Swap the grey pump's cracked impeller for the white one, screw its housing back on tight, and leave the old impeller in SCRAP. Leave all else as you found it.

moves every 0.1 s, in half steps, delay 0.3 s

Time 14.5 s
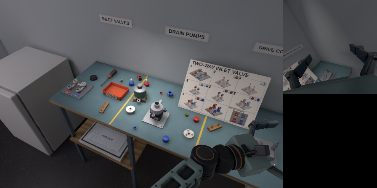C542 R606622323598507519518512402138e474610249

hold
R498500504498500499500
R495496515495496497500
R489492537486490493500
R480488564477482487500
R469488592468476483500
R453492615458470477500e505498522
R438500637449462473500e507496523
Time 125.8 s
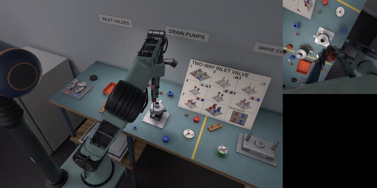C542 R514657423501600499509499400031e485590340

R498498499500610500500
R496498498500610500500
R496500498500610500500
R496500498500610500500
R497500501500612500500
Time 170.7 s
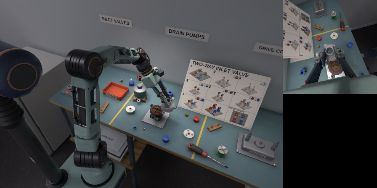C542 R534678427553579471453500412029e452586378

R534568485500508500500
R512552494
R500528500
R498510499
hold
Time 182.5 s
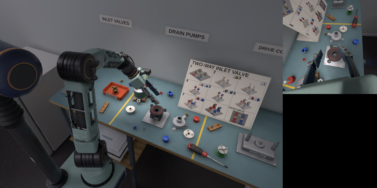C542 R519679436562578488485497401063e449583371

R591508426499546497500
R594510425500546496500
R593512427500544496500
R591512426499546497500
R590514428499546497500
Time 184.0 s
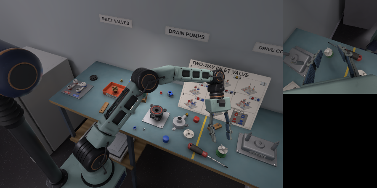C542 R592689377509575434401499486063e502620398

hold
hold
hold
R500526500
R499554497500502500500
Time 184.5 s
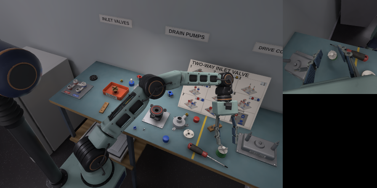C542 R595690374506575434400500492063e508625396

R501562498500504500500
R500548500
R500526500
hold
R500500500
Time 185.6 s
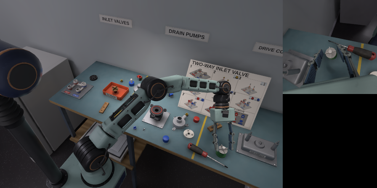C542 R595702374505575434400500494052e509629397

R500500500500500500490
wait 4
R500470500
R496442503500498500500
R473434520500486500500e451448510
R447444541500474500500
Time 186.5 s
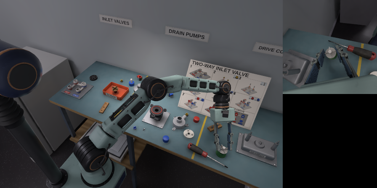C542 R595702374505575434400500494043e509629397

R422456560498464499500
R409466569500458500500
R403474573499456502500
R403476571499456502500
R405476572499456502500
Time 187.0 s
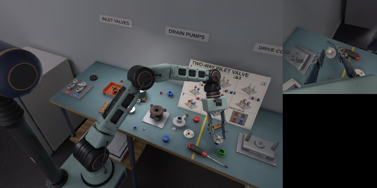C542 R585688381516575436403501476043e493613399

R404474574501456503500
R405474572499456502500
R406476570499454502500
R404474574499454502500
R405474572499456502500
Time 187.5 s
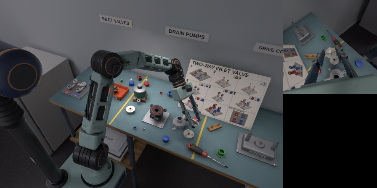C542 R559681401542575448422501438043e465594391

R405474572499456502500
R405476572501454503500
R412488567501458503500
R419502561499462502500
R450528540499476502500
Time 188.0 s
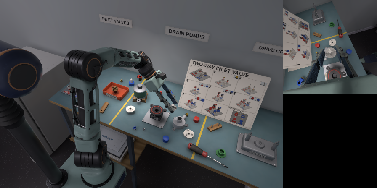C542 R533674421560574470455500410043e451585374

R481550515500490500500
R499558502
R500552500
R501532498
hold
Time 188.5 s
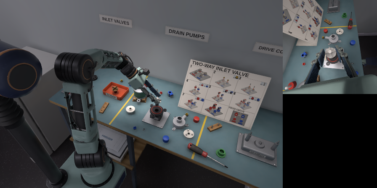C542 R517678434565575487481499402043e448583370

hold
hold
R497516501501500503500
R497530501
R500536500
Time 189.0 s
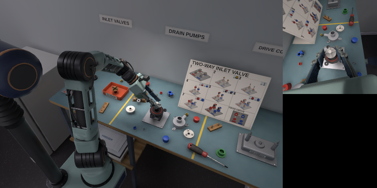C542 R517685434565575487481500402043e448584374

R500534500
R500526500
R500520500500500500517
R500510500
hold
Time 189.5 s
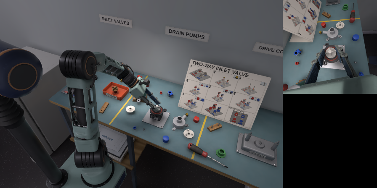C542 R517692434564576488481500402043e448586378

hold
hold
hold
R503468499
R512442494500504500496
R548454479502518501500
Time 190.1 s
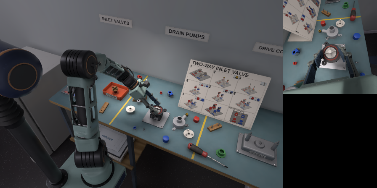C542 R517695434564576488481500402060e448586380

R586492464501534503500e515512534
R609514455501544503500
R607522454501544503500
R592520458502536501500
R569516471502526501500
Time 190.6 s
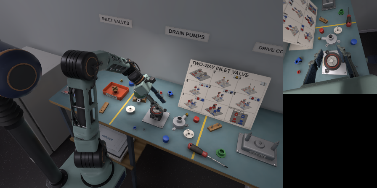C542 R527687430561576480469500405056e450586379

R536508484501514498500
hold
hold
hold
R502520501500500500500
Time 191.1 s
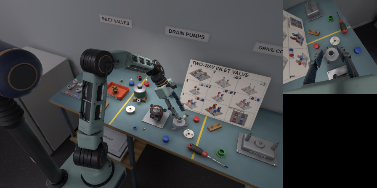C542 R548692420551578464442500418056e459593392

R502538501500500500483
R501546503
R499542502
R500536500
R500532500
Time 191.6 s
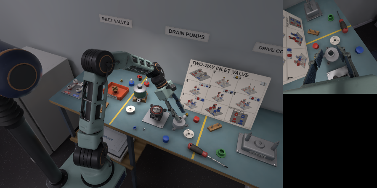C542 R548696420552577464442500418054e459594394

R500518500
R500506500
hold
R500500500502500501497
hold
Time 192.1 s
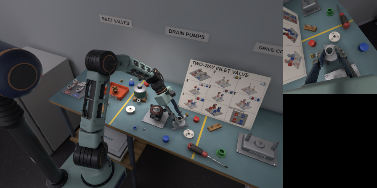C542 R548705421552577464442500418039e461597398

hold
R500500500500500500497
hold
R500500500500500500497
hold
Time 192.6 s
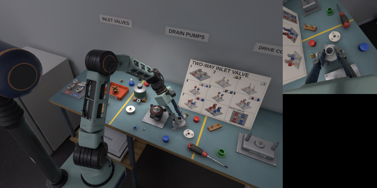C542 R548705421552578464443501418036e461597398

R500500500500500500497
hold
R500500500500500500490
R500500500500500500490
R500500500500500500490
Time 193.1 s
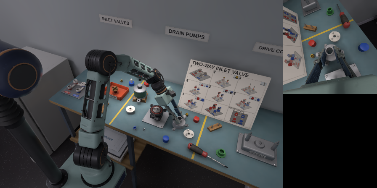C542 R548705421552578464443501418030e461597398

hold
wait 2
R500472500
R497442501
R483420507500496500500
R466412515498492499500
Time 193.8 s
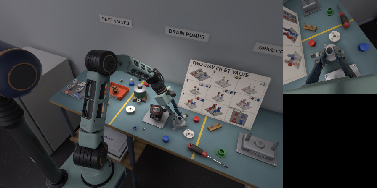C542 R548705421552578464443501418029e461597398

R444410524498488499500
R430416530500484500500
R416436535500480500500
R408462538497478501500
R410500539497478501500
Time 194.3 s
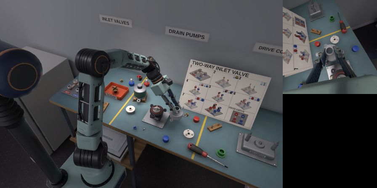C542 R541684424554578467447501415029e455589385

R424532534500482500500
R457550519500490500500
R486548506
R500532500
hold
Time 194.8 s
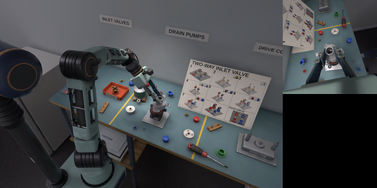C542 R519678433560577478464501407029e449585376

hold
hold
R499508502
R499514502
R499518502
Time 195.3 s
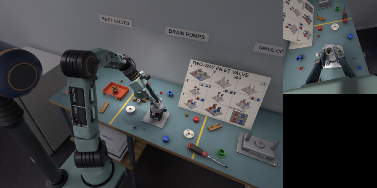C542 R517685434559578479466500406029e448586379

R500516500500500500525
hold
R500508500
hold
hold
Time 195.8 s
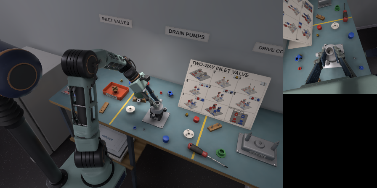C542 R517688434560577479466501406031e448587380

hold
hold
hold
hold
hold
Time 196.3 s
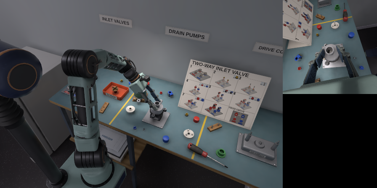C542 R517688434560577479466501406053e448587381

hold
hold
hold
hold
hold
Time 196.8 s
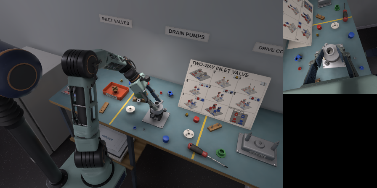C542 R517688434560577479465501406054e448587381

hold
hold
hold
hold
hold
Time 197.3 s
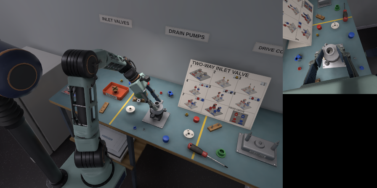C542 R517688434560577479466501406054e448587381

hold
hold
hold
hold
hold
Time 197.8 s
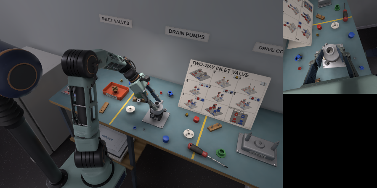C542 R517688435560577479466501406054e448587381

hold
hold
hold
hold
hold
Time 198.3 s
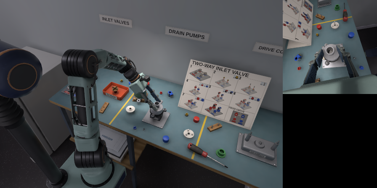C542 R517688434559577479466500406054e448587381

hold
hold
R502472501500502500500
R503444504504508500490
R506442516516534503476
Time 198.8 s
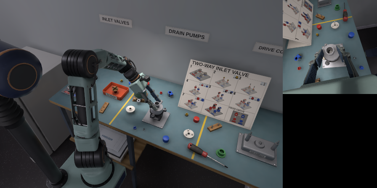C542 R517688435559577479466500406054e448587381

R510460529527564509500
R515480543532582511500e515528565
R516488545537590511500e522532569
R514492545539590512500e530532557
R516492545539590512500
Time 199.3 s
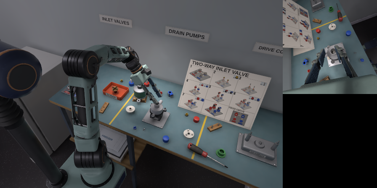C542 R518678438551582474444509418034e450587382

R515492547539590512500
R515492547539590510500
R516492545538586509500
R514490540535580510500
R510492534527562509500
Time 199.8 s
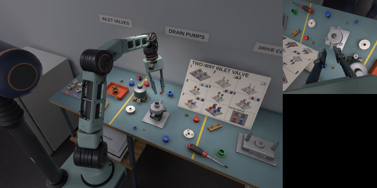C542 R522675450517596476402516493030e458596397

R508494524520544505500
R505500513512524503500
hold
hold
hold
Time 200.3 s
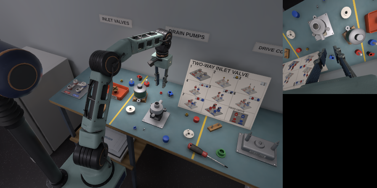C542 R525673460501600498418502557030e464598398

B499500500
B493500500
B480501500
B466501500
R497496496 B454502499
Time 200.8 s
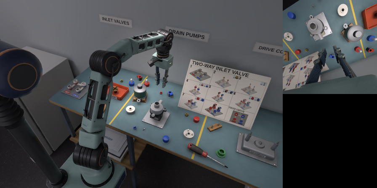C542 R525673460500600500420500560030e464597397

B446502499
B440502499
B438502499
B441502499
B448502499
